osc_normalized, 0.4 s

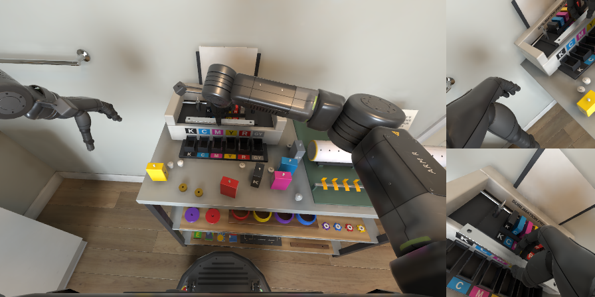R 549 15 140, 0 -1 -100, 100 -9 0, 17, tips 15 30 124, 24 61 125, 6 62 125, -10 42 56, -22 42 51. L 438 342 192, 0 0 -100, -97 25 0, 96, tips 15 12 123, 21 -106 124, 4 -106 125, -13 -107 122, -28 -104 102. Base. Head 0 50. Camera 81 3 563, 62 0 -78, 0 -100 0

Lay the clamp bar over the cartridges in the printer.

[0.442, -0.110, 0.252, 0.008, 0.002, 0.026, 0.95, 0.000, 0.000, 0.000, 0.000, 0.000, 0.000, 0.000, 0.000, 0.000, 0.000, 0.000, 0.000, 0.000, 0.000, 0.000, 0.000, 0.000, 0.000, 0.000, 0.000, 0.000, -1.00, 0.000, 0.000, 0.000, 0.000, 0.000, 0.000, 0.000, 0.000, 0.000, 0.000, 0.000, 0.000, 0.000, 0.000, 0.000, 0.000, 0.000, 0.000, 0.000, 0.000]
